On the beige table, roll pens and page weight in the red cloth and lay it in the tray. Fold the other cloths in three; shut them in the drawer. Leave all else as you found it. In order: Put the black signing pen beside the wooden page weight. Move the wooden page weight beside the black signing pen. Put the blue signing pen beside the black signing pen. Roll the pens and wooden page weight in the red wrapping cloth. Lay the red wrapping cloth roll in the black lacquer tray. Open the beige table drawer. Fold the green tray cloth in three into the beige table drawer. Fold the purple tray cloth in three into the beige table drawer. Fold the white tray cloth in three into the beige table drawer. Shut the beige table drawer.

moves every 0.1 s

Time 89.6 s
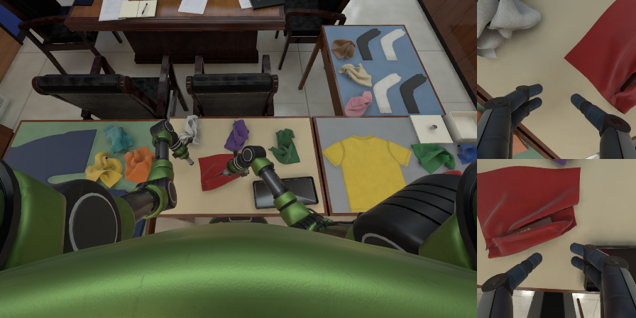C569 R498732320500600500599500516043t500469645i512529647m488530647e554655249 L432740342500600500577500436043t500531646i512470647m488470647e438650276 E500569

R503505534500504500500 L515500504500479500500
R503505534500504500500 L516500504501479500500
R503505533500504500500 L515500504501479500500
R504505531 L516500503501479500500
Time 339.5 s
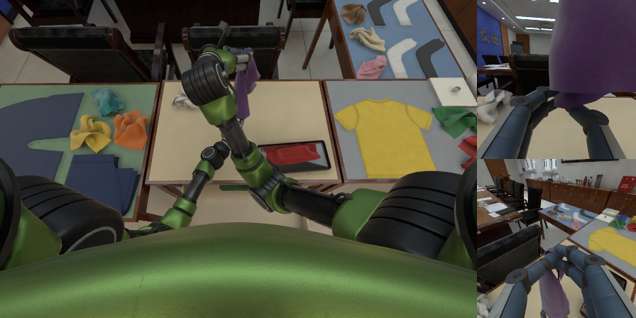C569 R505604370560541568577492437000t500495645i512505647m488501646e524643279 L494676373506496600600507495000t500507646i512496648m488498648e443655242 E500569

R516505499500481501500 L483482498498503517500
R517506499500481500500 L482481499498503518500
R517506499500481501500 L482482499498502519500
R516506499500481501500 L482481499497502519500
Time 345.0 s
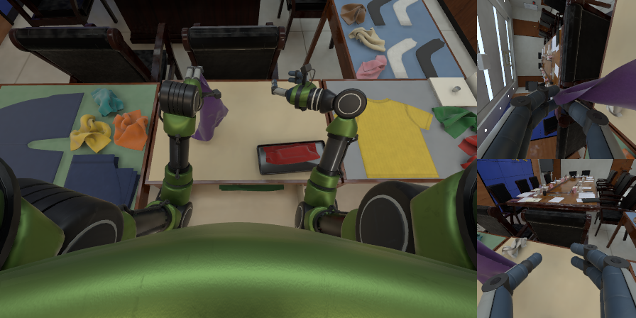C569 R538628368469541586593497536044t500469646i512530646m488529647e557654258 L467622372503524597493597477000t500507646i512496648m488498648e449653263 E500569

R510517490503495502500 L514483500503521528500
R505522489504493503500 L515482500504522529500
R503525489505492504500 L515482500504522530500
R501527488505492504500 L515482500504523530500
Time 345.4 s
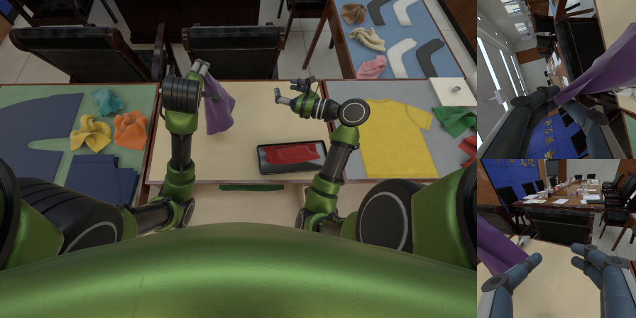C569 R541634365462537585591498541044t500469645i512530646m488530647e557655252 L472617372519523595458590487000t500506646i512496648m488498648e451652267 E500569

R499527488505492504500 L515483500504522530500
R499527488505492504500 L514485500504522528500
R498528489505492504500 L514487500504521526500
R499528489505492504500 L513489500504520525500
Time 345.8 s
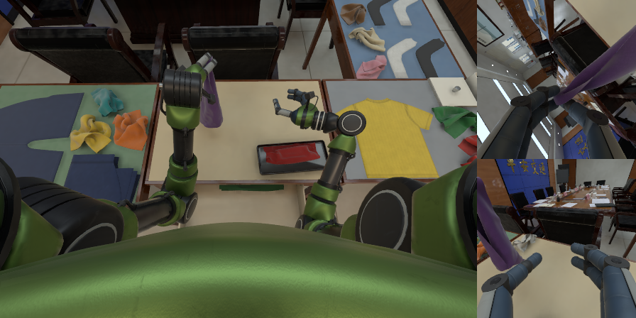C569 R540643362453530583587500550044t500469645i512530646m488530647e555655247 L478612372535528589430571505000t500506646i512497648m488498648e453651271 E500569

R499528489505492504500 L513490500505519524500
R499528488505492504500 L512491499505519524500
R499528489505492504500 L512491499505519524500
R499528488505492504500 L513491499505520524500
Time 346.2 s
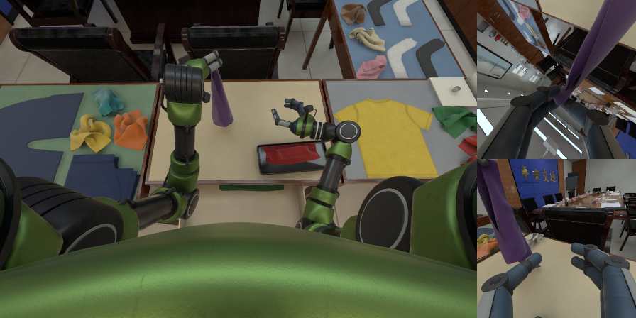C569 R540653358444522580582501557044t500469645i512530646m488530647e554655245 L482609372545535582417549525000t500506646i512497648m488498648e454650274 E500569

R498527489505492504500 L513491500505520523500
R498528489505492504500 L513491500505520523500
R498528489505491504500 L512491500505519523500
R499528489505491504500 L512491500505519523500
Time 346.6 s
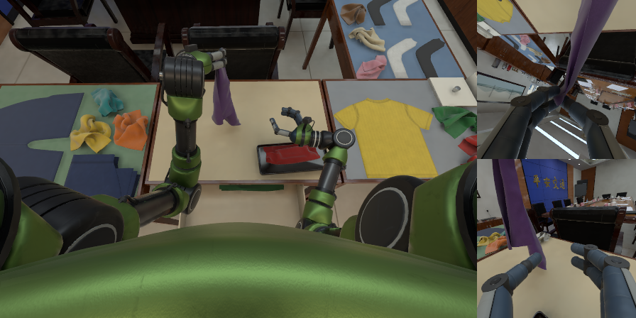C569 R539662355436515575576501565044t500469645i512530646m488530647e554655245 L487606373552544573415524546000t500506646i512497647m488498648e456649278 E500569

R499527489505492504500 L513491499505519523500
R499521491504494503500 L510492499504515518500
L506495499502509511500
L502497499501504505500
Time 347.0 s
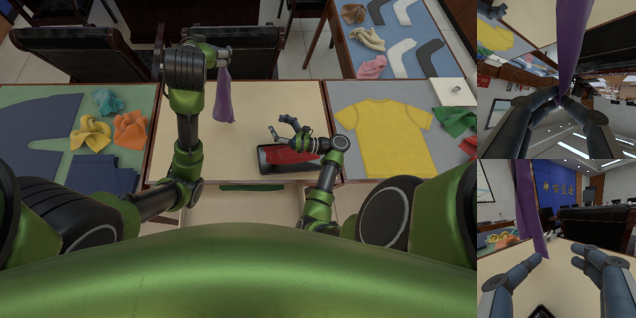C569 R539669352430509571571501570044t500469645i512530646m488530647e555655247 L490604372554553566421504562000t500506646i512497647m488498648e458647282 E500569

hold
hold
hold
hold
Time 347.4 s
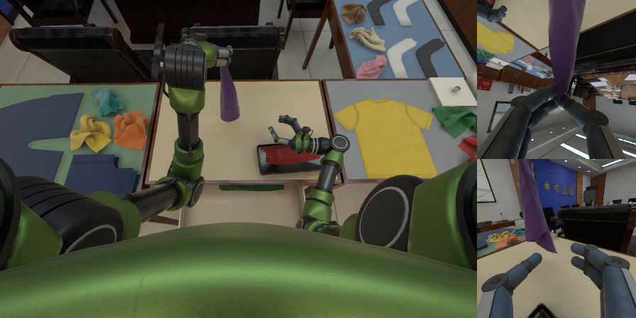C569 R539669352429509570571500571044t500469645i512530646m488530647e555655247 L491604373554553565422503563000t500506646i512497647m488498648e458647282 E500569

hold
hold
hold
hold
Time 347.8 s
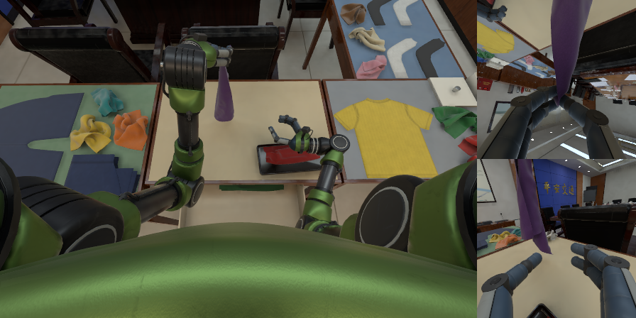C569 R539669352430509570571500571044t500469645i512530646m488530647e555655247 L491604373554553565422503563000t500506646i512497647m488498648e458647282 E500569

hold
hold
hold
hold
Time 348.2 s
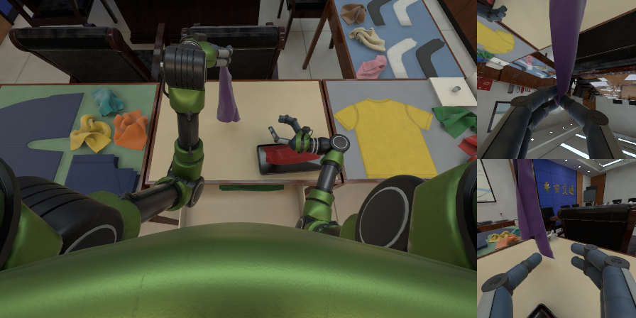C569 R539669352430509570571500571044t500469645i512530646m488530647e555655247 L491604373554553565422503563000t500506646i512497647m488498648e458647282 E500569

hold
hold
hold
hold
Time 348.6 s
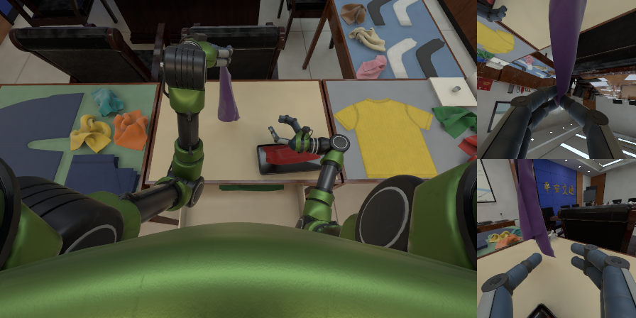C569 R539669352430509570571500571044t500469645i512530646m488530647e555655247 L491604373554553565422503563000t500506646i512497647m488498648e458647282 E500569

hold
hold
hold
hold
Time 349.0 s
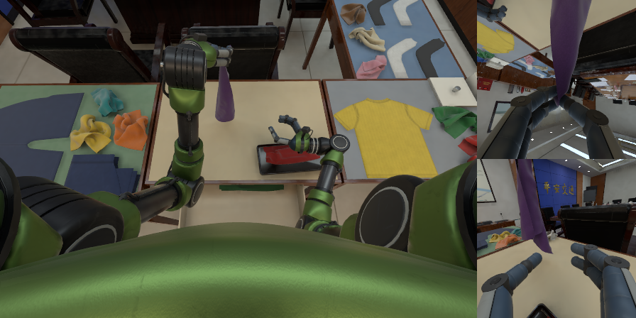C569 R539669352430509570571500571044t500469645i512530646m488530647e555655247 L491604373554553565422503563000t500506646i512497647m488498648e458647282 E500569

hold
hold
hold
hold
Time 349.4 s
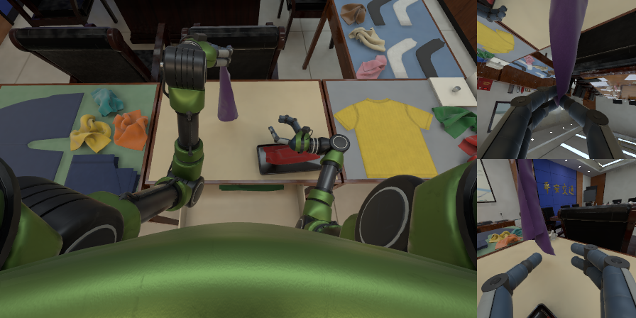C569 R539669352430509570571500571044t500469645i512530646m488530647e555655247 L491604373554553565422503563000t500506646i512497647m488498648e458647282 E500569

hold
hold
hold
hold
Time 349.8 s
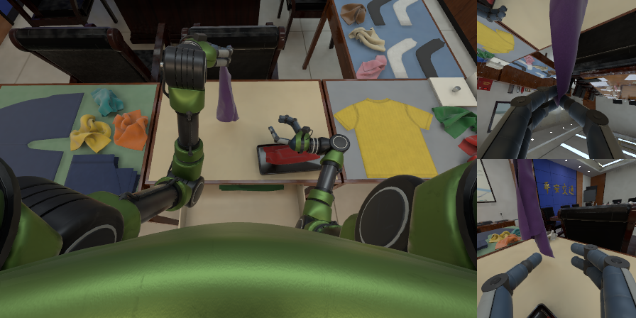C569 R539669352430509570571500571044t500469645i512530646m488530647e555655247 L491604373554553565422503563000t500506646i512497647m488498648e458647282 E500569

hold
hold
hold
hold
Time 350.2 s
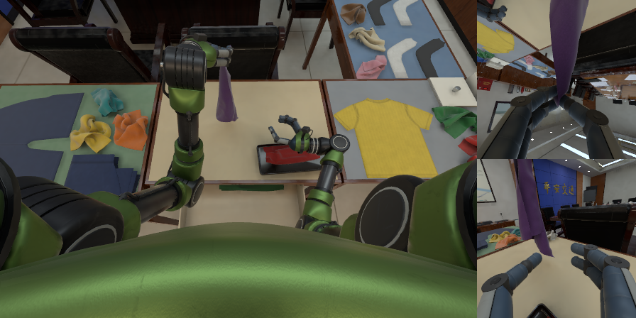C569 R539669352430509570571500571044t500469645i512530646m488530647e555655247 L491604373554553565422503563000t500506646i512497647m488498648e458647282 E500569

hold
hold
hold
hold
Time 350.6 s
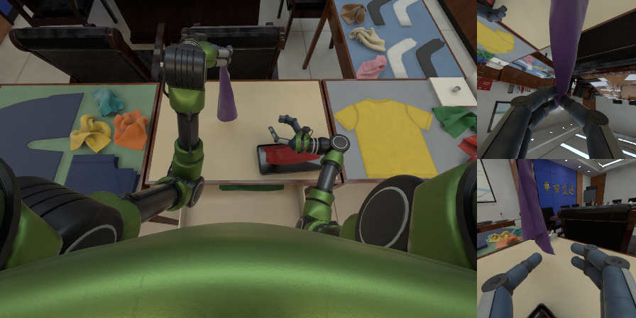C569 R539669352430509570571500571044t500469645i512530646m488530647e555655247 L491604373554553565422503563000t500506646i512497647m488498648e458647282 E500569

hold
hold
hold
hold
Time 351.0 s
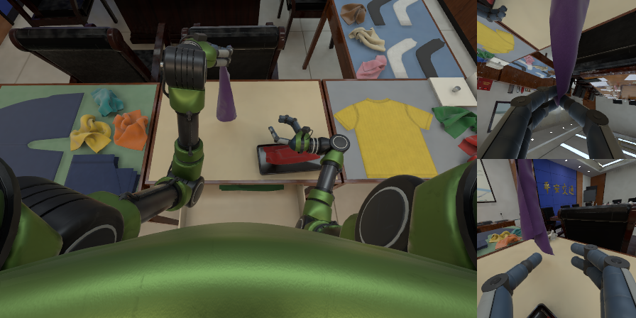C569 R539669352430509570571500571044t500469645i512530646m488530647e555655247 L491604373554553565422503563000t500506646i512497647m488498648e458647282 E500569

hold
hold
hold
hold
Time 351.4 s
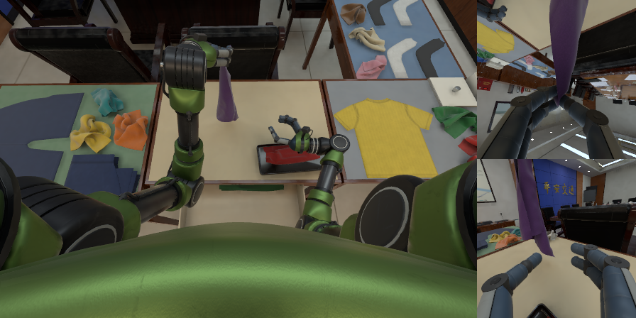C569 R539669352430509570571500571044t500469645i512530646m488530647e555655247 L491604373554553565422503563000t500506646i512497647m488498648e458647282 E500569

hold
hold
hold
hold
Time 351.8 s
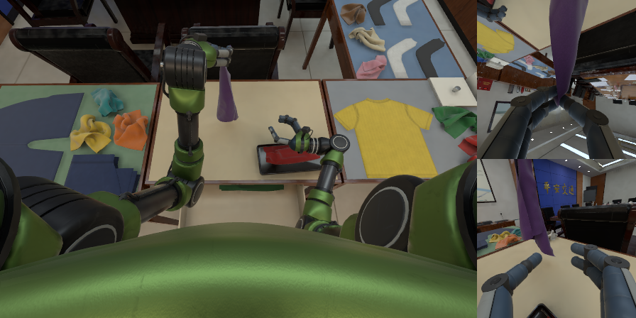C569 R539669352430509570571500571044t500469645i512530646m488530647e555655247 L491604373554553565422503563000t500506646i512497647m488498648e458647282 E500569

hold
hold
hold
hold
hold
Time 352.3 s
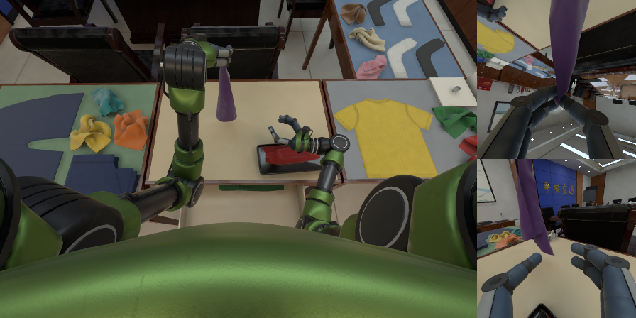C569 R539669352430509570571500571044t500469645i512530646m488530647e555655247 L491604373554553565422503563000t500506646i512497647m488498648e458647282 E500569

L499500499500507500500
L499500499500514500500
L499499500500520501500
L499499500500522501500
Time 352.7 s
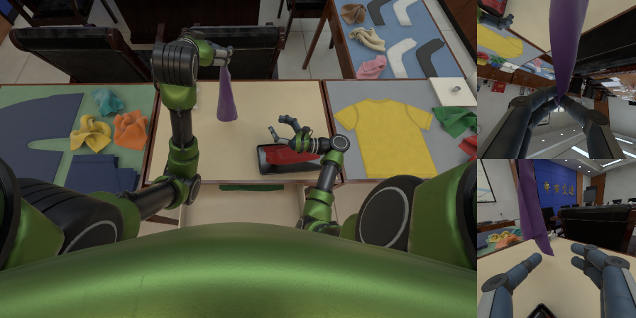C569 R539669352430509570571500571044t500469645i512530646m488530647e555655247 L491604373563554556432503574000t500506646i512497647m488498648e456647283 E500569

L499499500500522501500
L500499500500522500500
L500498499500522500500
L500498500500522500500
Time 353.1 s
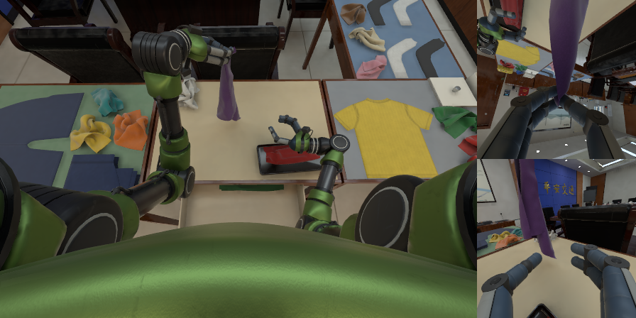C569 R539669352430509570571500571044t500469645i512530646m488530647e555655247 L492604373575554538453503588000t500506646i512497647m488498647e451645287 E500569

R495500499501499500500 L500498500500522501500
R490501499501498501500 L500499500501522501500
R486502499501497501500 L500499500500522501500
R485501499501496501500 L500499500500522500500
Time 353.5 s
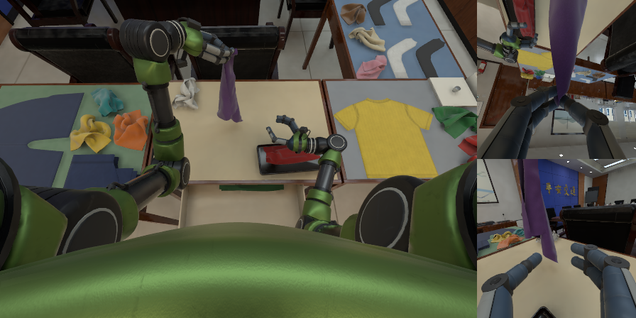C569 R536670352428508569569500572044t500469645i512530646m488530647e555655247 L492604372581555519476502597000t500506646i512497647m488498647e448643293 E500569

R485501498501496501500 L500498500500523500500
R485501498501496501500 L500499500500522500500
R485501498501497501500 L500499500500522501500
R485501499501497501500 L501498500500522500500
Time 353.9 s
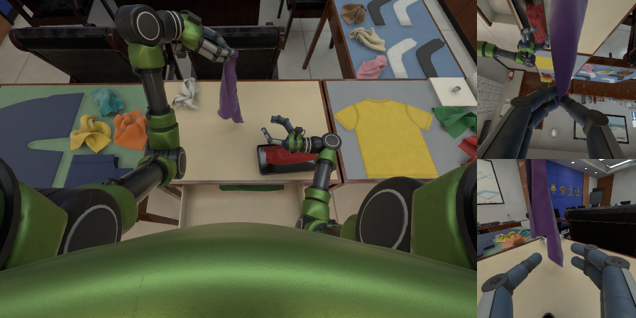C569 R531670351425506566566500575044t500469645i512530646m488530647e555655247 L492604372583556498501502600000t500507646i512497647m488498647e445639299 E500569

R485501499501497502500 L501498500500522500500
R485502499501496502500 L501498501501522500500
R485502498501496501500 L501498501501522501500
R485502498501496501500 L502499500500522501500
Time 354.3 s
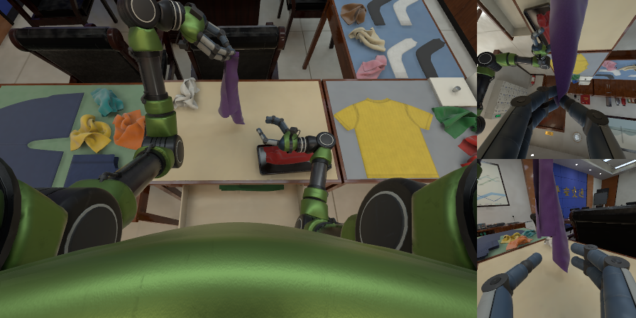C569 R526671351422504563563501578044t500469645i512530646m488530647e555655248 L493604372579556477526502596000t500507646i512497647m488498647e444634306 E500569

R485501498502497501500 L502499500500522501500
R485501499502497501500 L502499500500522501500
R485501499501497501500 L502498500500522500500
R485501499501496501500 L503498500500522500500
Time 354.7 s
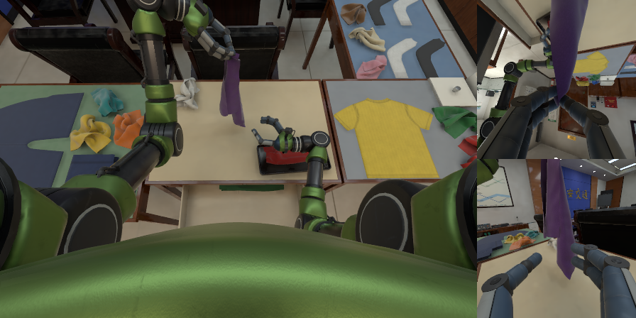C569 R521672351420502560560500580044t500469645i512530646m488530647e556655249 L493604372571557458550503587000t500507646i512497647m488498647e445627313 E500569

R485501499501496502500 L503499500500522501500
R486501499 L502499500501521501500
R490500498501498501500 L501499500501515501500
L501498499
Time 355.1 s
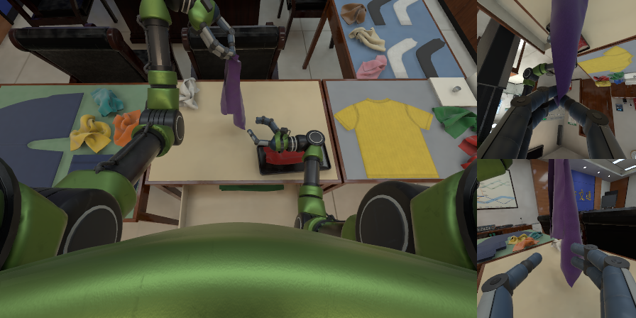C569 R517672351418500558558500582044t500469645i512530646m488530647e556655249 L494604372560557444567503574000t500507646i512497647m488498647e446621319 E500569

R498499498 L500499498500503500500
L500499498
hold
hold
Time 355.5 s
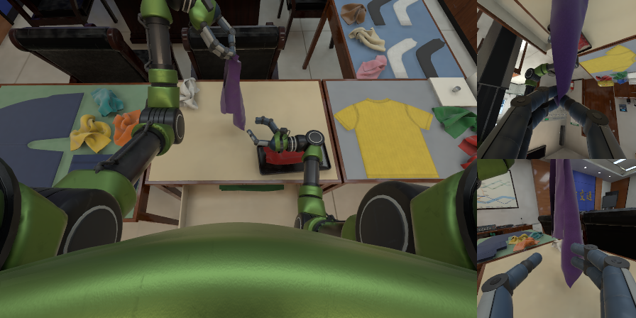C569 R516672351418500557557500582044t500469645i512530646m488530647e556655250 L494603372559557443568503573000t500507646i512497647m488498647e447620320 E500569

hold
hold
hold
hold
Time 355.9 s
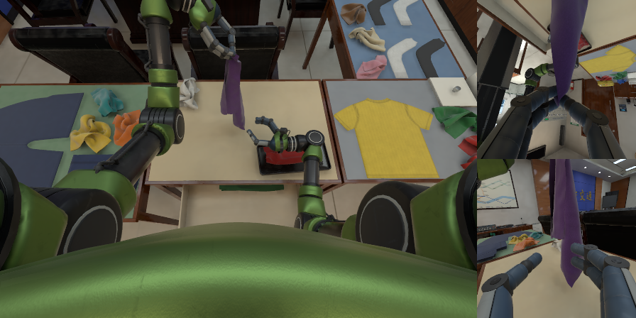C569 R516672351418500557557500582044t500469645i512530646m488530647e556655250 L494603372559557443568503573000t500507646i512497647m488498647e447620320 E500569

hold
hold
hold
hold
R502499491497502497500 L498503493500498500500
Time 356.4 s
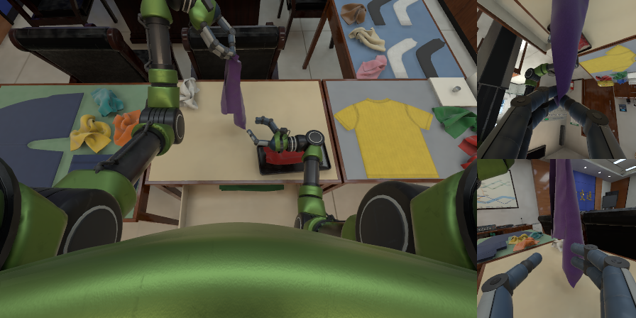C569 R517672350418500557557500582044t500469645i512530646m488530647e556655250 L494604372559557443568503573000t500507646i512497647m488498647e447620320 E500569

R503497483495503493500 L496506488499497501500
R505496476493505491500 L495508483499495501500
R505496473492505490500 L494509481499495501500
R505496472491505489500 L494510481499495501500
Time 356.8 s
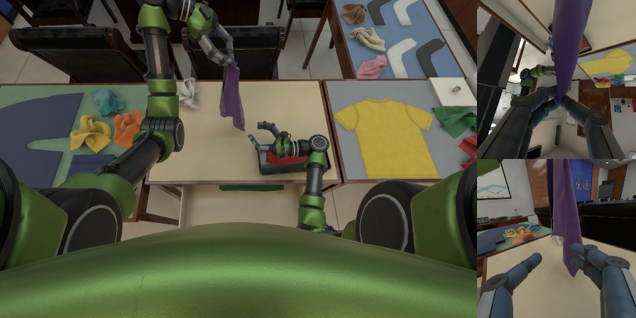C569 R518671343422513561562501579044t500469645i512530646m488530647e554654241 L492606367561557446564504577000t500507646i512497647m488498647e446625316 E500569

R504496473491505489500 L494510482499495501500
R503497476492505489500 L494511484499495501500
R501497479492505490500 L493513486499495501500
R496498483492504491500 L493516488499494501500
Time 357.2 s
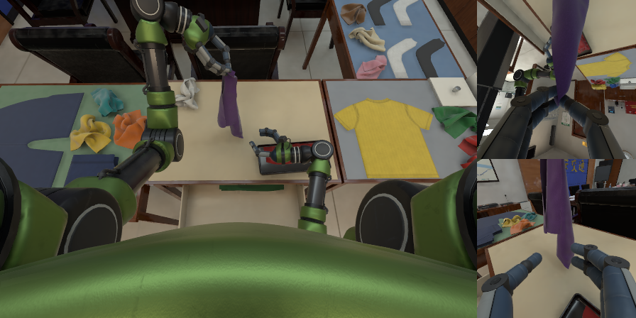C569 R519671336428529563566500575044t500469645i512530646m488530647e551653231 L490610363564557449559506581000t500507646i512497647m488498647e445630310 E500569

R492499488492504492500 L492518491498493501500
R487501493492503492500 L492521494498492501500
R484501496493503492500 L491523496498492501500
R482501498493503493500 L489525497498492501500
